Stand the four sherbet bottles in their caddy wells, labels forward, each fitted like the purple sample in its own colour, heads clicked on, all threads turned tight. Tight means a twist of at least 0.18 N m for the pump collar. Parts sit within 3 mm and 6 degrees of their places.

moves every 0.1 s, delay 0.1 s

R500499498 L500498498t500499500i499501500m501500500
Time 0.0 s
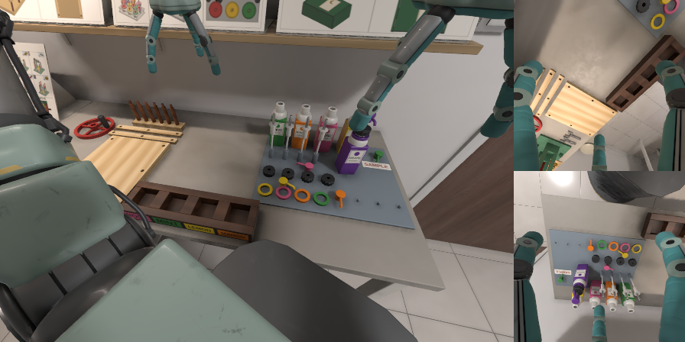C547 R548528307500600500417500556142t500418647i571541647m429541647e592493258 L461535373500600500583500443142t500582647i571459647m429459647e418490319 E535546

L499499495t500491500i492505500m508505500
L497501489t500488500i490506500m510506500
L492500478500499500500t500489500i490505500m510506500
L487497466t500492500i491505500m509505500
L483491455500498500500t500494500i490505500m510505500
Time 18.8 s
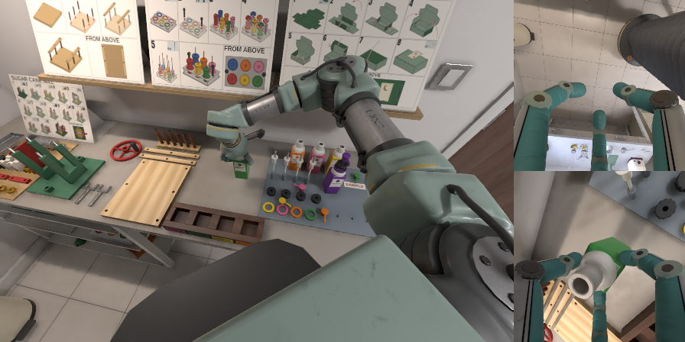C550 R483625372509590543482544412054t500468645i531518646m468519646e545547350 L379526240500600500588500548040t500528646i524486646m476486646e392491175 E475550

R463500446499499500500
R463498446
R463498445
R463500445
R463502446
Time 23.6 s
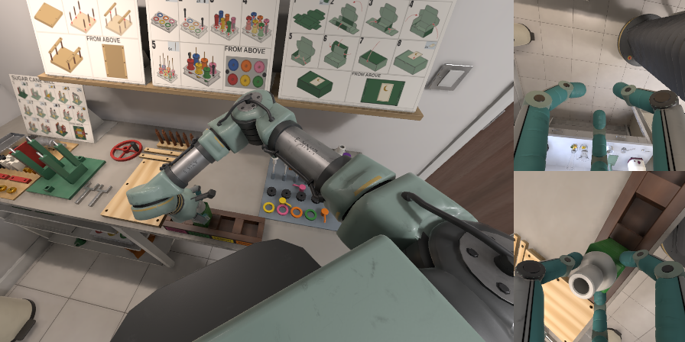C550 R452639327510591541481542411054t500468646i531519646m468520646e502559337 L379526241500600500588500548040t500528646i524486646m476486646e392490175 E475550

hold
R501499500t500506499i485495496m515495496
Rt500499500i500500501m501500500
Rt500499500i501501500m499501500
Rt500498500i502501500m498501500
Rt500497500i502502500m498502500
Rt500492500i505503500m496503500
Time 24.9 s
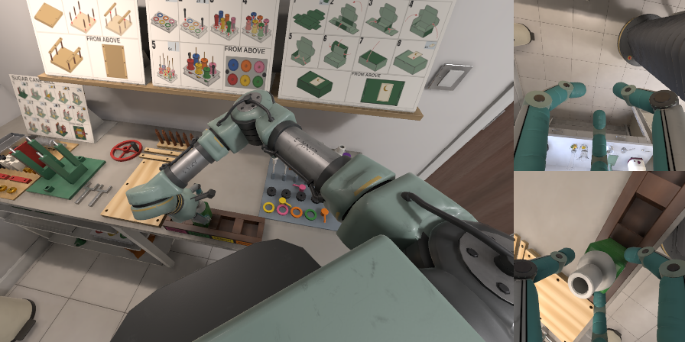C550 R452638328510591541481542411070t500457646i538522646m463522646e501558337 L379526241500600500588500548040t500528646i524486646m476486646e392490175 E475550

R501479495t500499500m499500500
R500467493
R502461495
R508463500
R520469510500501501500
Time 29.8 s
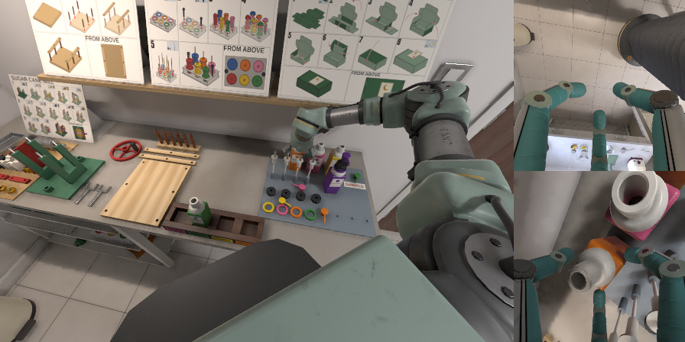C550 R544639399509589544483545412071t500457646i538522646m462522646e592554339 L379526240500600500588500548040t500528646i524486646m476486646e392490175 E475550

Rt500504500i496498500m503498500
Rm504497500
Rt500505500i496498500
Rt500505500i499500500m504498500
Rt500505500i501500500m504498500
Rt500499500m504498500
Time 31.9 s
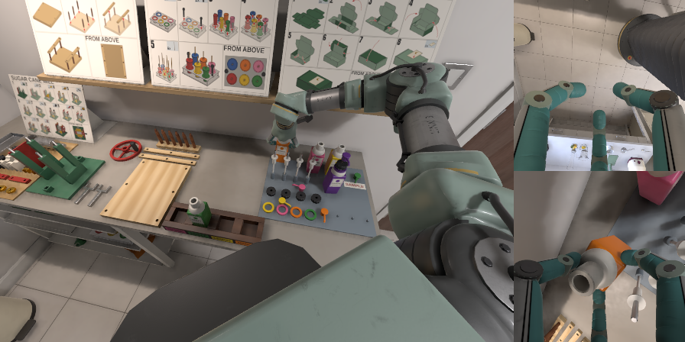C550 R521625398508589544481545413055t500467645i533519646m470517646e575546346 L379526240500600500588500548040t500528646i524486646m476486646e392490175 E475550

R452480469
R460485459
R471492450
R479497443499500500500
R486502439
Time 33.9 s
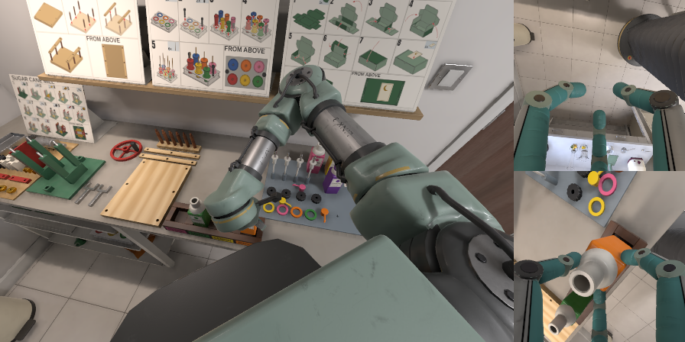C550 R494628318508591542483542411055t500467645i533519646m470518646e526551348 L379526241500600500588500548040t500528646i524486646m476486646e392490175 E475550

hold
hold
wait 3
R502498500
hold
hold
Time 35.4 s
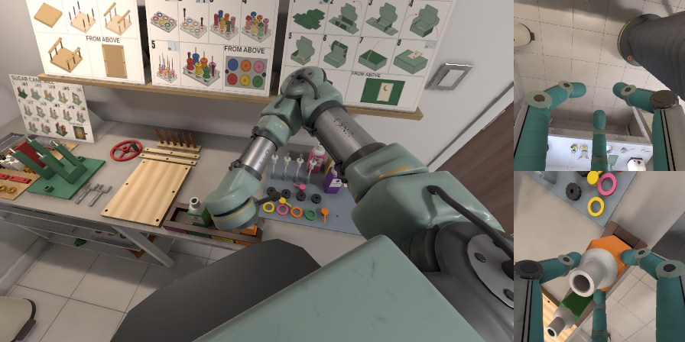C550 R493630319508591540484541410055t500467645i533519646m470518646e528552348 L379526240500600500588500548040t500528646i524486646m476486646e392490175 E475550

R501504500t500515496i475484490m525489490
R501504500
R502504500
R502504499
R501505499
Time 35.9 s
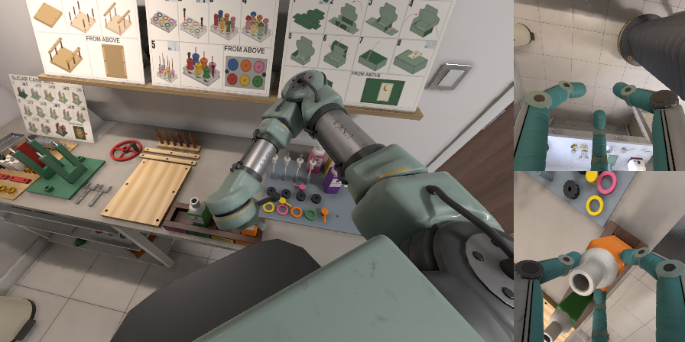C550 R493632320508591540485541410055t500467646i534519646m471518646e528553348 L379526240500600500588500548040t500528646i524486646m476486646e392490175 E475550

R501505499
R501505499
R501504499
R501504499
R501504499i474486490m523489490
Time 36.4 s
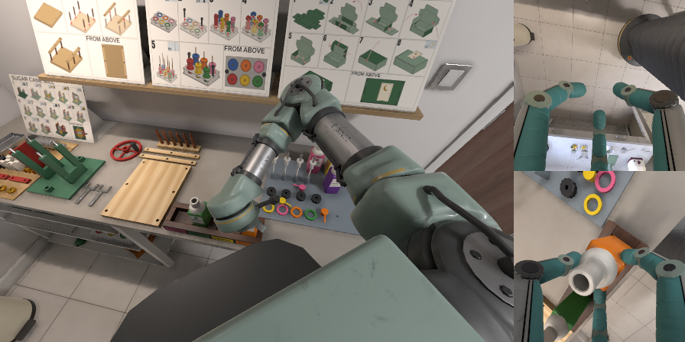C550 R493635320508591540485541410055t500467646i534519646m471518646e528556348 L379526240500600500588500548040t500528646i524486646m476486646e392490175 E475550

R502505499
R502505500
R502504500
R501504500
R501504499
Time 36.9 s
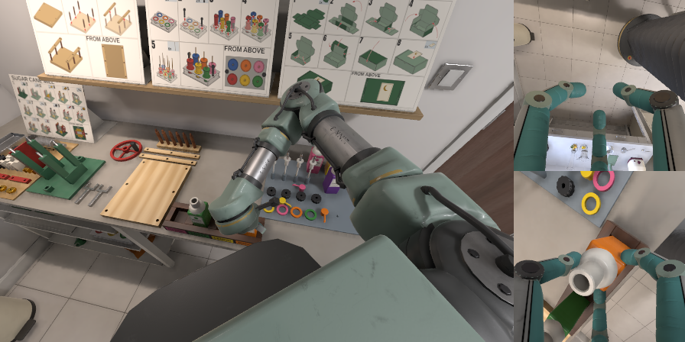C550 R493638320508591540485541410055t500467646i533519646m470518646e528558348 L379526240500600500588500548040t500528646i524486646m476486646e392490175 E475550

hold
R501500499
hold
hold
R501498500
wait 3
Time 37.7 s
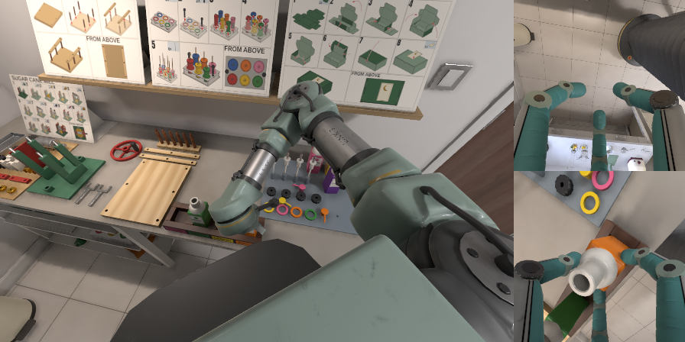C550 R493639320508591540485541410054t500467646i534519646m471517645e528559348 L379526241500600500588500548040t500528646i524486646m476486646e392490175 E475550

R501498499
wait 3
Ri475487490m522490491
R502499499t500507498i487494497m511495497
Rt500499500i500500501m500500501
Rt500498500i501500500m499501500
Rt500498500i502501500m498502500
Rt500497500i503502500m498502500
Rt500493500i504503500m496503500
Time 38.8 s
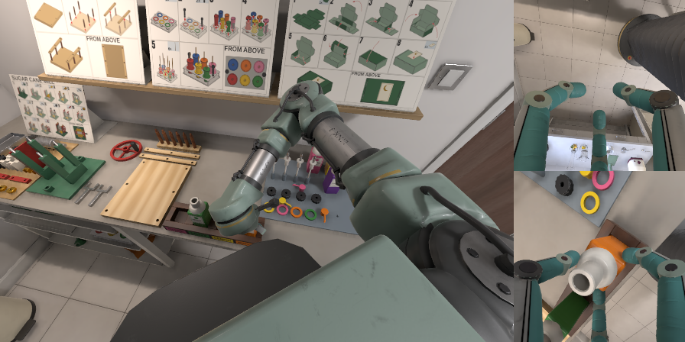C550 R493639320508591540485541410061t500463646i536520647m467519646e528559348 L379526240500600500588500548040t500528646i524486646m476486646e392490175 E475550

Rt500493500i503502500m495503500
Rt500496500i499500500
Rm498501500
hold
R501496499
R501490498t500499501i501501500
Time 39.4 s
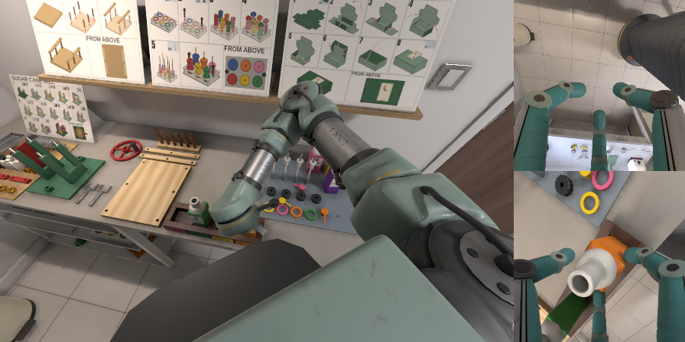C550 R493639320508591540485541410070t500457646i537521647m463521646e528559348 L379526240500600500588500548040t500528646i524486646m476486646e392490175 E475550

R500480496
R499468493t500499500m499501500
R502462496
R507463502
R516469514500501501500
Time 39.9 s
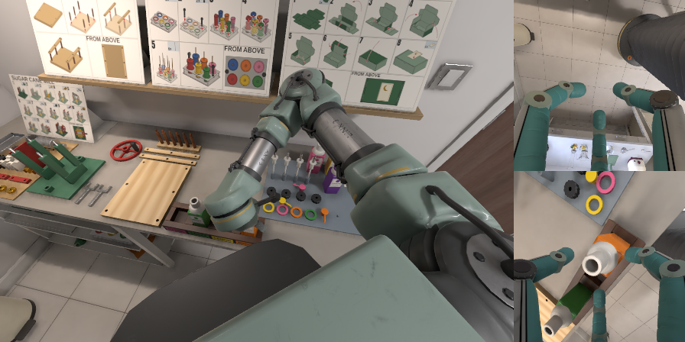C550 R494626318508591540485541410072t500456646i538522647m462522646e528550348 L379526240500600500588500548040t500528646i524486646m476486646e392490175 E475550

R526474528501502502500
R536480538
R542487543501502501500
R546493544502501501500
R546496544502501501500
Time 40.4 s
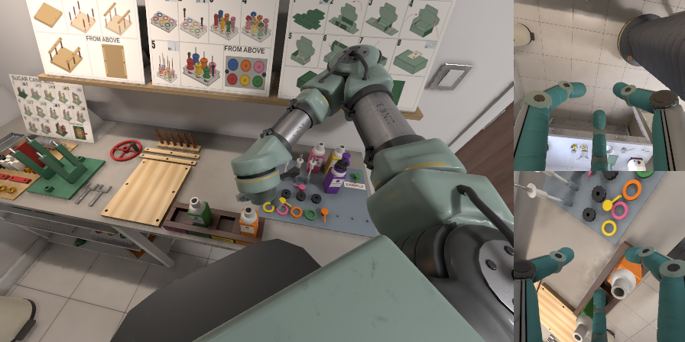C550 R506619332507591540482541411072t500456646i538522647m462522646e550542350 L379526241500600500588500548040t500528646i524486646m476486646e392490175 E475550

R546497544502501501500e576493483
R545497544502501501500
R546497544502501501500
R546498545502502501500
R546498545
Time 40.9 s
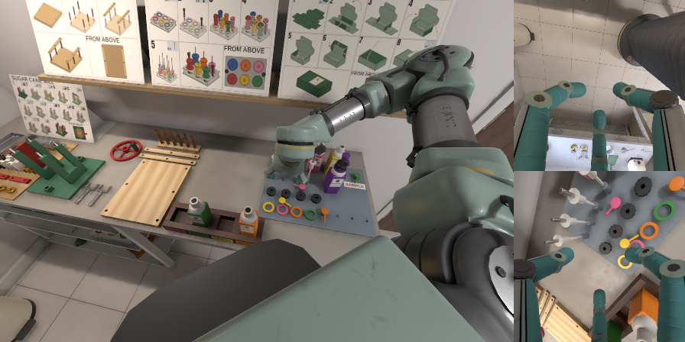C550 R525618352506590542480543412072t500456646i538522647m462522646e583540343 L379526240500600500588500548040t500528646i524486646m476486646e392490175 E475550

R546498545502502501500
R546497544e541504472
R546497544502501501500
R545500544502501500500
R543506543
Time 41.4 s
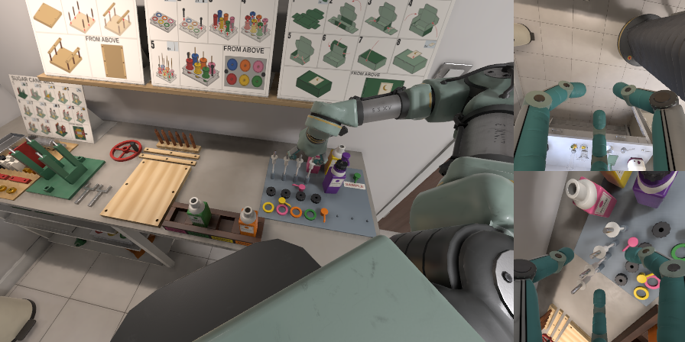C550 R545617373506590544477544413072t500456646i538522647m462522646e605542330 L379526241500600500588500548040t500528646i524486646m476486646e391490175 E475550

R540513541501499498500
R537518538501498497500
R531518530500497496500
R522513520500497497500e499502501
R513507510500498498500
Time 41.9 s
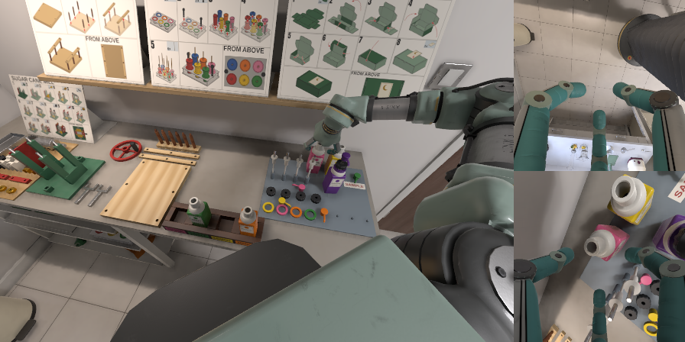C550 R562624391508589544482545413072t500456646i538522647m462522646e611547325 L379526241500600500588500548040t500528646i524486646m476486646e391490175 E475550

hold
hold
R500499499
hold
hold
hold
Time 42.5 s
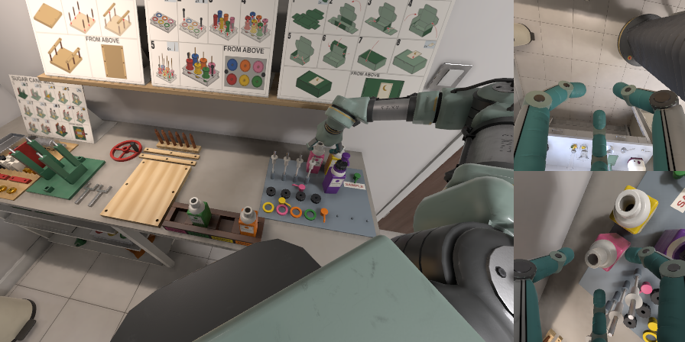C550 R564626392508589545483545413072t500456646i538522647m462522646e610547325 L379526241500600500588500548040t500528646i524486646m476486646e391490175 E475550

hold
R499498499
hold
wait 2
R500502499
R501507500
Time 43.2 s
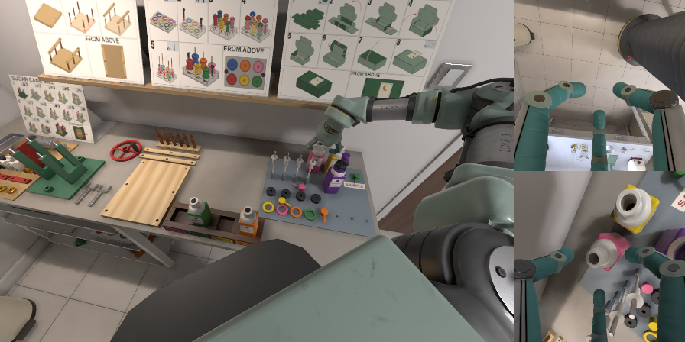C550 R563626392508589545483545413072t500456646i538522647m462522646e610547326 L379526241500600500588500548040t500528646i524486646m476486646e391490175 E475550

R501516503
R501523505
R501526506
R501525505
R501520503
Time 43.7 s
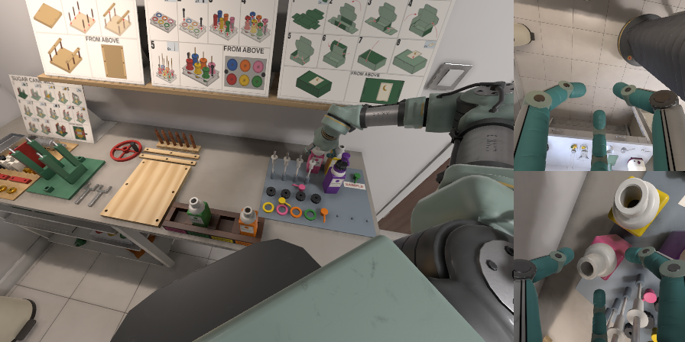C550 R564636394509589544483545413072t500456646i538522647m462522646e607550328 L379526241500600500588500548040t500528646i524486646m476486646e391490175 E475550

R501513502
R501506500
hold
R500499499
R500499499t500504500i496498500m503498500
Rt500505500i496497500m504498500
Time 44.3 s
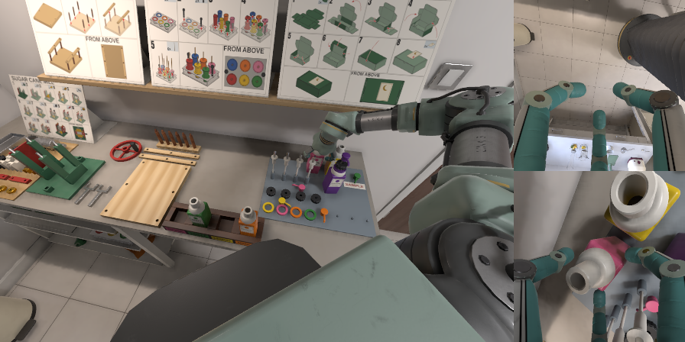C550 R564639395508589545482545413072t500456646i538522647m462522646e606552329 L379526240500600500588500548040t500528646i524486646m476486646e391490175 E475550

Rt500505500i496497500
Rt500505500i496497500m504498500
Rt500505500i499500500m504498500
Rt500499500m504498500
Rt500504499i494497498m504497499
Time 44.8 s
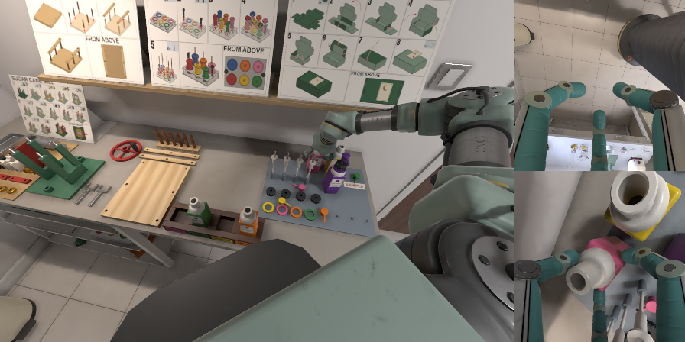C550 R564639395508589545483545413062t500462647i535520647m467520646e606552329 L379526241500600500588500548040t500528646i524486646m476486646e391490175 E475550

Rt500512497i484491495m513492496
Rt500520494i476486491m522487492
Rt500520493i475485490m524487490
R500497499m524487491
R500491499500500499500t500518494
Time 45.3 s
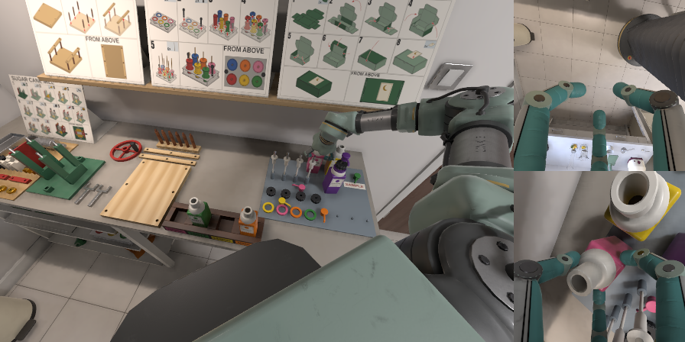C550 R564640395508589544483545413056t500466646i532519646m469518646e606552329 L379526241500600500588500548040t500528646i524486646m476486646e391490175 E475550

R498485499
R490479501t500517495
R478477503e488488509
R461477505e475487519
R447480506500500501500e463488526
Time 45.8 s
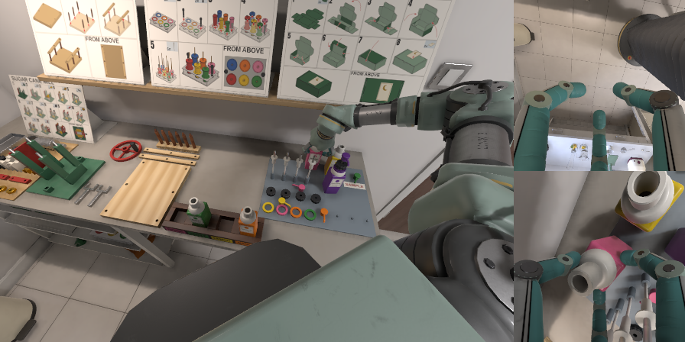C550 R559633396509589544483545412056t500466646i532519646m469518646e605550330 L379526240500600500588500548040t500528646i524486646m476486646e391490175 E475550

R437483506
R434484505
R434484501
R435483498501500500500
R436482493i476485490m524488490
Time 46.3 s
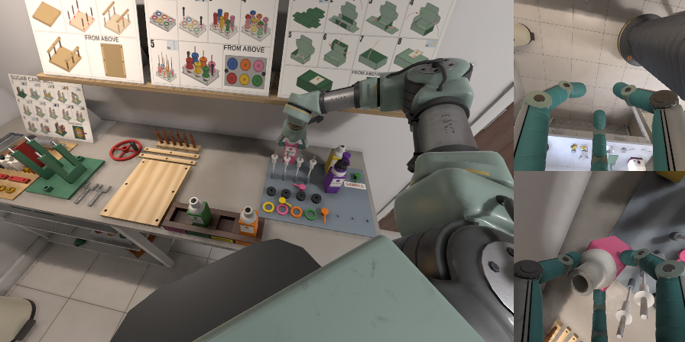C550 R532626398509589544482545412055t500466646i532519646m469518646e587545341 L379525240500600500588500548040t500528646i524486646m476486646e392490175 E475550

R436481488e446488517
R437482483
R438483478
R440487473
R442489469499500501500
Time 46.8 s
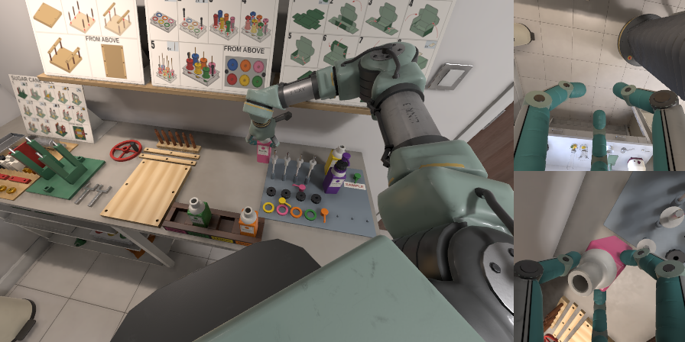C550 R502620391509589545483546413055t500466646i532519646m469519646e560540349 L379526240500600500588500548040t500528646i524486646m476486646e392490175 E475550

R443493466
R445496463
R446500461499499500500
R447502460
R447504460e441502492
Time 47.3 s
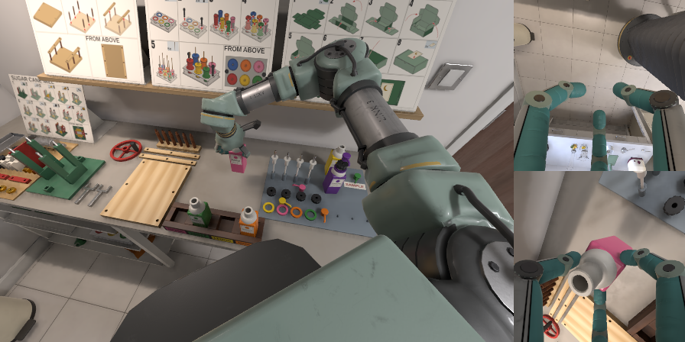C550 R479619376508590544483544412055t500466646i532519646m469519646e542540349 L379526240500600500588500548040t500528646i524486646m476486646e392490175 E475550

R446503461e441504489
R446502461499500500500e442506486
R447501461e443508483
R448502460
R449503459
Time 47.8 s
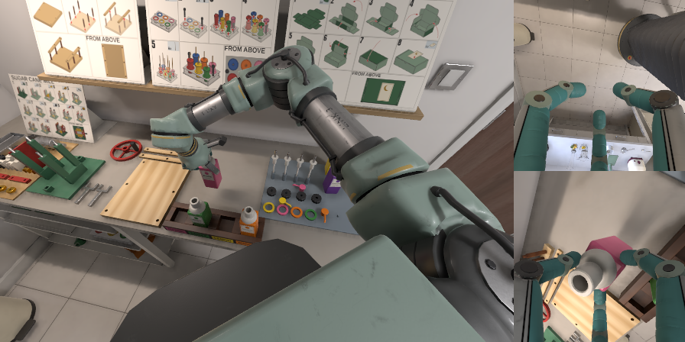C550 R455621359509590542483543411055t500466646i532519646m469519646e518541344 L379526240500600500588500548040t500528646i524486646m476486646e392490175 E475550

R451505457
R453506455499499501500
R460510453
R467512454
R478510463
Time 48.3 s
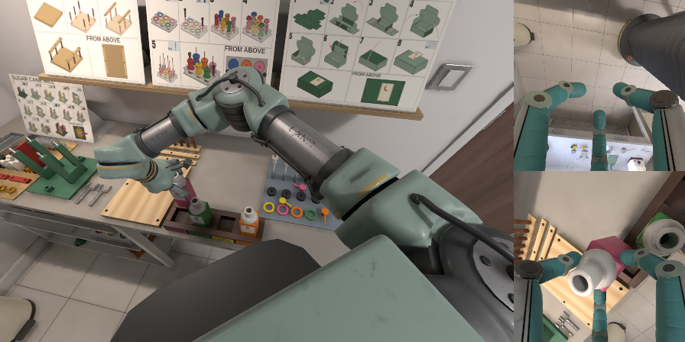C550 R433626338508591541483542411055t500466646i532519646m469519646e492547331 L379526240500600500588500548040t500528646i524486646m476486646e393490175 E475550

R487507474
R495503487
hold
hold
hold
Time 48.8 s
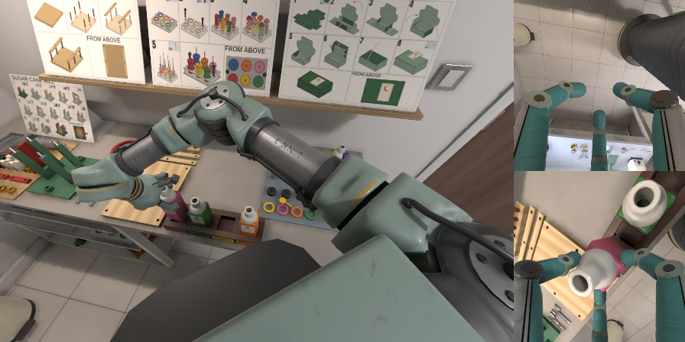C550 R429628331508591542483542411055t500466646i532519646m469519646e487550327 L379526241500600500588500548040t500528646i524486646m476486646e393490175 E475550

Ri475486490m524488490
hold
hold
R502497499
R503497499
hold
